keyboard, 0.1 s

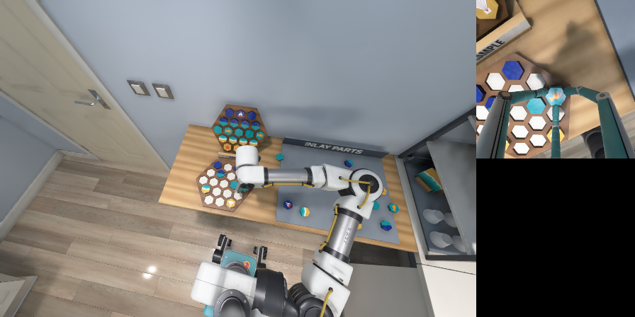R 31 840 299, 1 100 1, 34 1 -94, 35, tips 0 -24 199, 22 13 199, -20 12 199. Base. Camera 876, 0 88 47, 100 0 0

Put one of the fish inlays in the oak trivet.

> f1 x14 thumb 0 -2 1 index 5 2 2 middle -4 3 2
